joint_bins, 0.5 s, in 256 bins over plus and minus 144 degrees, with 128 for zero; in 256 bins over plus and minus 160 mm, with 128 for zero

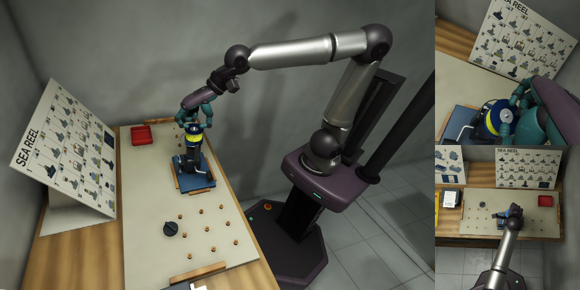R joints 20 5 -14 96 11 43 -5, 493 -230 1071, 6 10 -99, 85 -53 0, 17, tips 17 24 106, 17 69 108, 6 44 73, -10 41 63, -21 39 57. Torso joints 575. Base. Camera 809 232 1484, -52 -57 -64, -79 61 9

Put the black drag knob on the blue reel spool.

128 128 128 126 127 131 129 46 128 128 128 128 128 128 128 128 128 128 127 130 128 128 129 128 128 128 128
